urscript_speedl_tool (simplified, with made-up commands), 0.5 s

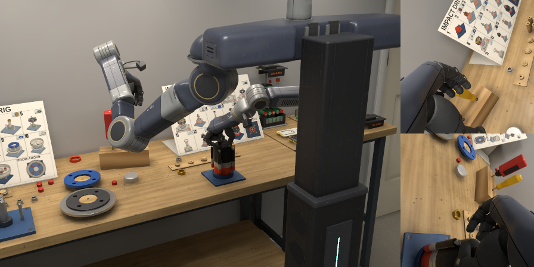R 49 608 1461, -7 96 26, -99 -9 8, 7, tips 18 31 106, 18 62 108, 6 43 72, -10 42 63, -22 40 56. L -244 459 1494, 1 100 3, -32 3 -95, 62, tips 15 -8 124, 21 -85 126, 4 -85 125, -12 -86 122, -28 -88 109. Base. Camera 743, -1 36 93, 100 2 0

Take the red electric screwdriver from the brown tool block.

right: speedl(in_tool([-0.066, -0.017, -0.125, 0.01, 0.05, -0.12]), a=5)
right: rq_move(236)
right: set_thumb([0.000, 0.000, 0.000])
right: set_index([0.000, 0.000, 0.000])
right: set_middle([-0.001, -0.001, 0.002])
right: set_ring([0.000, -0.002, 0.004])
right: set_little([-0.001, 0.000, 0.005])
left: speedl(in_tool([-0.153, 0.003, -0.011, 0.02, -0.01, -0.70]), a=5)
left: rq_move(89)
left: set_thumb([0.000, 0.000, 0.000])
left: set_index([0.000, 0.000, 0.000])
left: set_middle([0.000, 0.000, 0.000])
left: set_ring([0.000, 0.000, 0.000])
left: set_little([0.000, 0.000, 0.000])
set_base([0.000, 0.000, 0.000])
